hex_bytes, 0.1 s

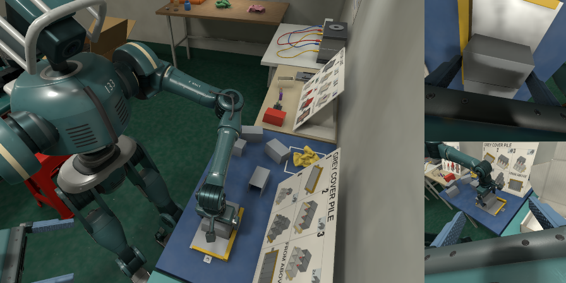R -311 491 207, 87 35 35, 38 -1 -93, 110. L -9 770 412, 8 98 20, -93 0 37, 110. Base. Camera 826, -3 70 72, 100 4 0

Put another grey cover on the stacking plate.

8008008008008008000007FF8037BD800800800000800800800
